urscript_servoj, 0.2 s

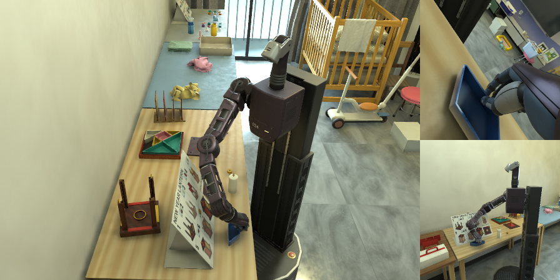R joints 61 -5 -102 52 110 -72 -106, 368 124 36, 0 0 -100, -91 42 0, 0, tips 15 38 102, 17 50 103, 2 44 101, -8 34 56, -18 33 50. Torso joints 731. Base. Camera 1160 728 1226, -57 -57 -59, -72 70 2
servoj([1.0596, -0.0946, -1.7722, 0.9012, 1.9173, -1.2523, -1.8482])
rq_move(255)
set_thumb([0.015, 0.038, 0.102])
set_index([0.017, 0.050, 0.103])
set_middle([0.002, 0.044, 0.101])
set_ring([-0.008, 0.034, 0.056])
set_little([-0.018, 0.033, 0.050])
set_torso([0.731])
set_base([0.000, 0.000, 0.0000])

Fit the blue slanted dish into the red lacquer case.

servoj([1.1449, -0.0040, -1.7647, 1.1167, 1.9366, -1.2293, -1.6991])
set_thumb([0.015, 0.058, 0.091])
set_index([0.017, 0.040, 0.099])
set_middle([0.004, 0.037, 0.097])
set_little([-0.018, 0.032, 0.050])
set_torso([0.733])
set_base([0.000, 0.000, 0.0005])
